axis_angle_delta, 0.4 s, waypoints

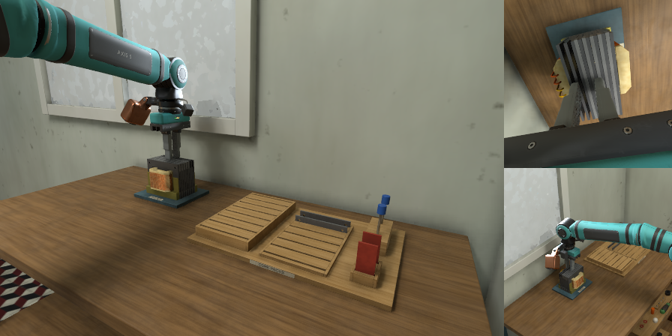R 807 -187 127, 0 0 -100, -92 40 0, 20. Camera -12 -509 324, 96 10 -27, 11 -99 1

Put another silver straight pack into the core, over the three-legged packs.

position: -1.7 -3.6 1.5; rotation: -0.52 -0.85 0.03 0.1
